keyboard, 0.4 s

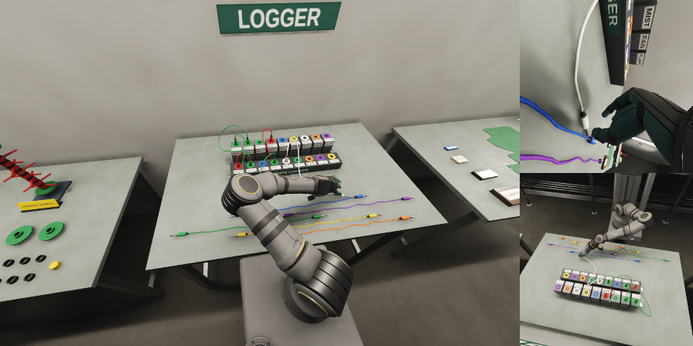R 355 652 443, 69 71 -15, 21 0 98, 13, tips 13 21 104, 13 58 105, 5 36 62. Base. Camera 1545, 0 77 64, 100 0 0

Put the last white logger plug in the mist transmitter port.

> d2 f23
